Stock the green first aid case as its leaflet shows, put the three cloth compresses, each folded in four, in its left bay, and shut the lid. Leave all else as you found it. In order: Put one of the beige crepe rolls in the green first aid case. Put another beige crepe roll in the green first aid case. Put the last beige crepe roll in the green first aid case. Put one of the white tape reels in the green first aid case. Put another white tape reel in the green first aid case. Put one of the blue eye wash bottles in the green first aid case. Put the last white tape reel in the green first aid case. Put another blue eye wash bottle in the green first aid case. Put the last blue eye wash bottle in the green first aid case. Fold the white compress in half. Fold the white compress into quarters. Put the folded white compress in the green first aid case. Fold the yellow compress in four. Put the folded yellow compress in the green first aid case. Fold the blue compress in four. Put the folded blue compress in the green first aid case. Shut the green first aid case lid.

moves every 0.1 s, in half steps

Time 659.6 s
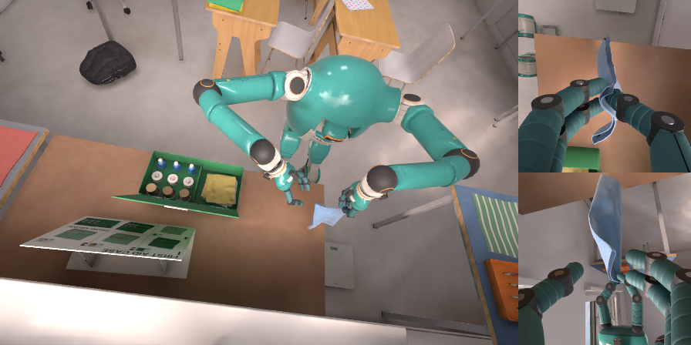C563 R571681322572564473535500594042t500470646i512529647m488529647e484658396 L609683315510600500496500400000t500509646i512494647m488494648e675629335

R508500499498504496500 L500500500502470498500
R508500499500504496500e500492502 L502500500502470498500
R508500499500502496500e499494504 L502502500500470498500
R510500499498502496500 L502502500500470498500
R510502497498504496500 L502502500500472498500
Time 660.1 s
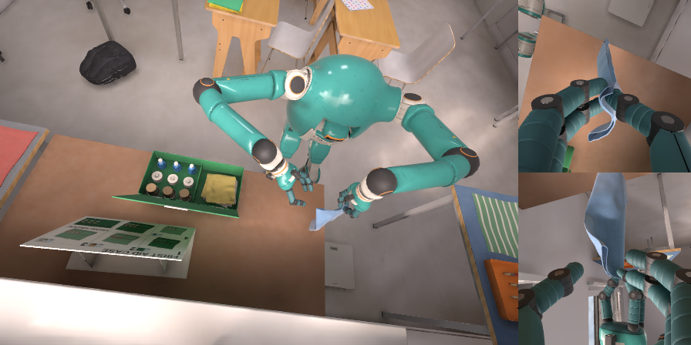C563 R574681322573561470538501593042t500470646i512529647m488529647e484657397 L609683315511599504524501403000t500509646i512495647m488494648e674628335

R510502497500504496500 L502502500500472498500
R510500499500504496500 L502500500500470498500
R510500499 L502500498502470498500
R508500497498502498500 L502500498502472498500
R508500497498502496500 L502502500500476498500
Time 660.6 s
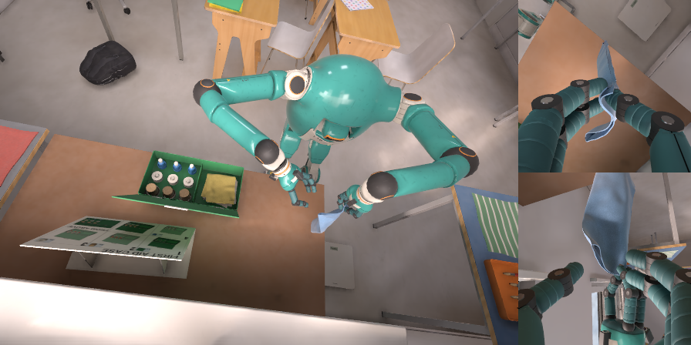C563 R576681321574558467540500592042t500470646i512529647m488529647e484658396 L610684315512599507550500413000t500509646i512495647m488494648e673628335

R506500499 L500502500500482500500
R504500500500502498500 L500500500500490500500
hold
L500500500500498500500
hold
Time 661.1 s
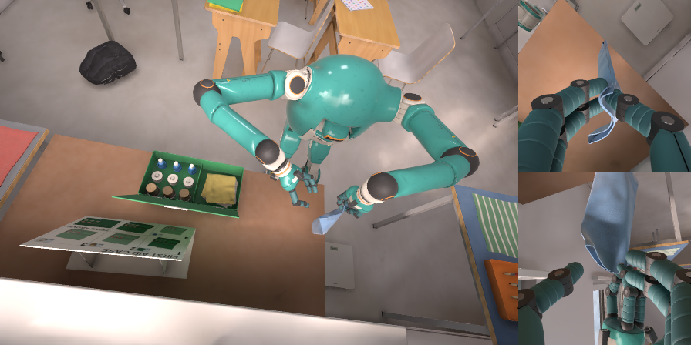C563 R577681321575557466541500591042t500470646i512529647m488529647e484658396 L610684315512599508556500417000t500509646i512495647m488494648e673628335

hold
hold
hold
hold
hold
hold
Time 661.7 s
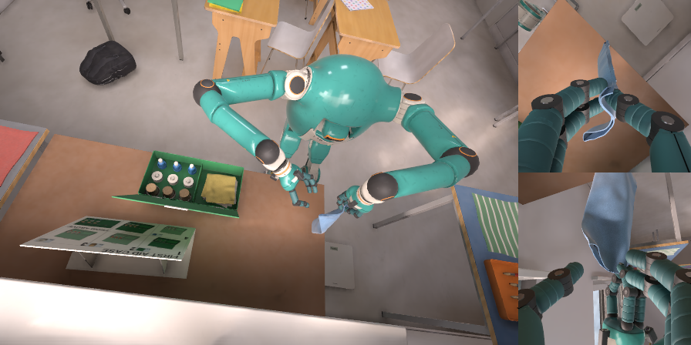C563 R577681321575557466541500591042t500470646i512529647m488529647e484658396 L610684315511599508556500417000t500509646i512495647m488494648e673628335

hold
hold
hold
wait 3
R502502498
R505504495
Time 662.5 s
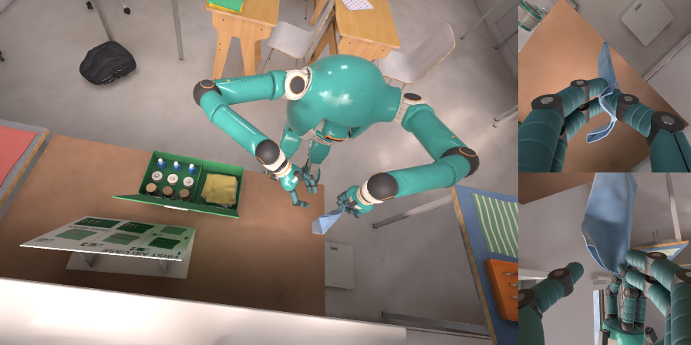C563 R577682321575557466541500591042t500470646i512529647m488529647e484658396 L610684315511599508556500417000t500509646i512495647m488494648e673628335

R511506489
R516510484
R520512479
R522512479
R522514479
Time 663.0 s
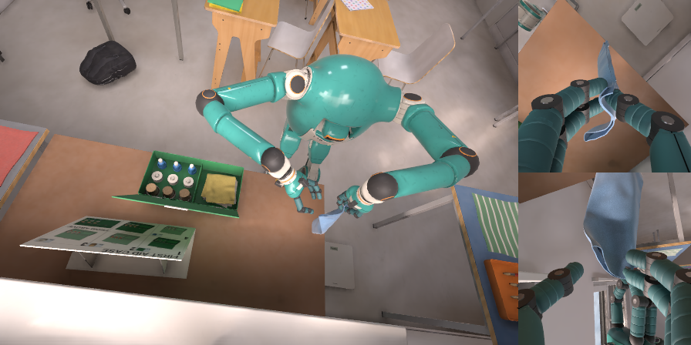C563 R582685316575557467541500591042t500470646i512529647m488529647e487662390 L610684315512599508556500417000t500509646i512495647m488494648e673628335

R522514479
R522514479
R522514479
R522516481
R522518483
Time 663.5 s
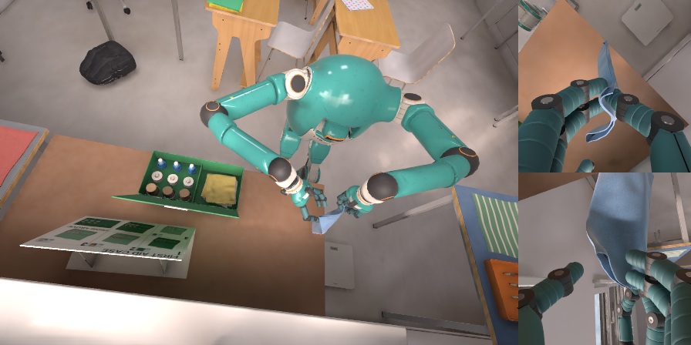C563 R588689311575557467541500591042t500470646i512529647m488529647e491667382 L610684315512599508556500417000t500509646i512495647m488494648e673628335

R522518485
R522518485
R523516487e512502480
R521514489e512502482 Le498494502
R513512490
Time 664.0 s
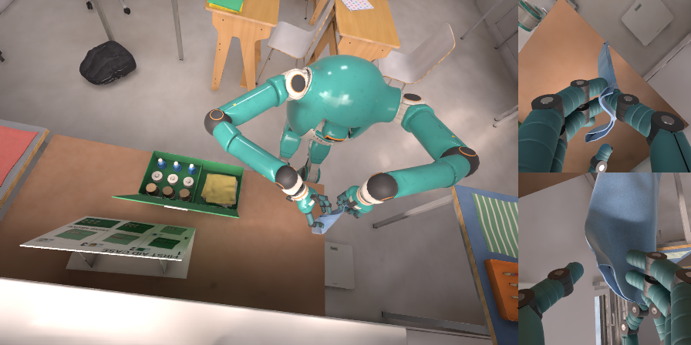C563 R594693307575557467541500591042t500470646i512529647m488529647e495669377 L610684315512599508556500417000t500509646i512495647m488494648e673628335

R507506493
hold
hold
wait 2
Rt500505500i500494500m500494500
hold
